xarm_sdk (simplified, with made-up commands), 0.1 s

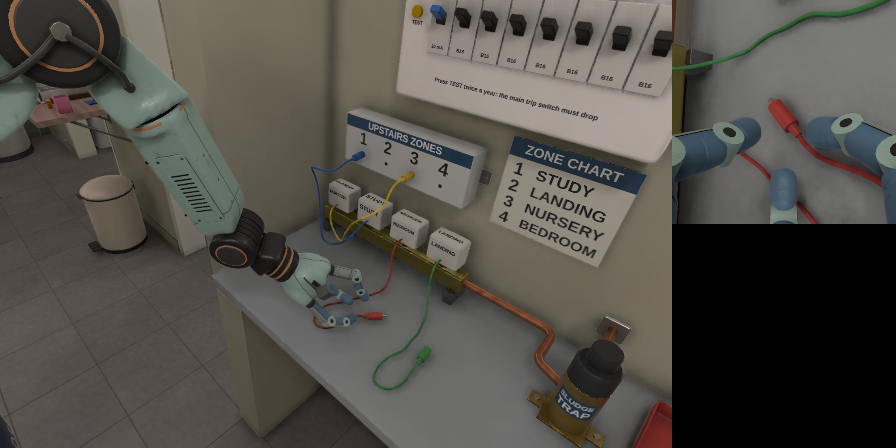R 562 -263 48, 52 -57 -64, -43 47 -77, 33, tips 0 -25 146, 21 12 146, -21 12 146. Camera 118 -540 584, 67 48 -56, 60 -80 3
arm.set_servo_cartesian([562.0, -262.9, 47.6, -129.7, -0.2, -137.5])
arm.set_gripper_position(197)
arm.move_thumb(0.0, -24.8, 146.2)
arm.move_index(21.1, 12.1, 146.4)
arm.move_middle(-21.0, 11.9, 146.2)

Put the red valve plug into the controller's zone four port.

arm.set_servo_cartesian([562.5, -262.1, 45.6, -129.5, -0.2, -137.5])
arm.set_gripper_position(198)
arm.move_thumb(0.0, -24.7, 146.1)
arm.move_index(21.4, 12.3, 146.5)
arm.move_middle(-21.4, 11.3, 145.6)
